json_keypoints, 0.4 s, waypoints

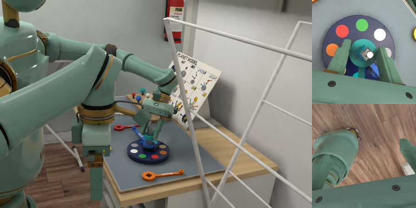R 338 -367 245, 0 0 -100, 0 -100 0, 110. L 511 106 93, -31 -40 -86, -80 60 1, 42. Base. Camera 353 -890 601, 16 92 -36, 99 -15 7
{"right": {"points": [337.7, -366.9, 364.8, 338.0, -301.8, 244.8, 338.0, -431.8, 244.7]}, "left": {"points": [548.4, 154.4, 196.5, 486.1, 124.6, 93.6, 536.1, 87.2, 93.1]}, "base": [0.0, 0.0, 0.000]}

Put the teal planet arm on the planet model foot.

{"right": {"points": [337.6, -366.7, 364.9, 337.8, -301.6, 245.0, 337.8, -431.6, 244.8]}, "left": {"points": [547.6, 154.1, 170.7, 489.9, 121.2, 67.4, 531.9, 89.9, 67.2]}, "base": [0.0, -0.1, 0.000]}
